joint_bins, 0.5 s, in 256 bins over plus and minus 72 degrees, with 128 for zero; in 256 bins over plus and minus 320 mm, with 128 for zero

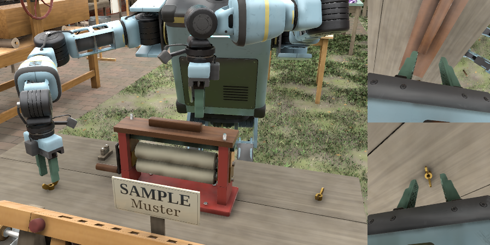R joints 105 58 -94 83 86 -75 -127, 539 -418 48, 1 0 -100, 45 89 1, 46. L joints 132 11 -97 86 -73 87 -11, 494 -2 251, 0 0 -100, -100 -9 0, 46. Torso joints 418. Base. Camera 1338 129 581, -90 -18 -39, -19 98 -1

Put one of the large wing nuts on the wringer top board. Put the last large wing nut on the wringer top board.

128 128 128 128 128 128 128 107 127 168 116 161 120 118 155 106 128 128 128 128
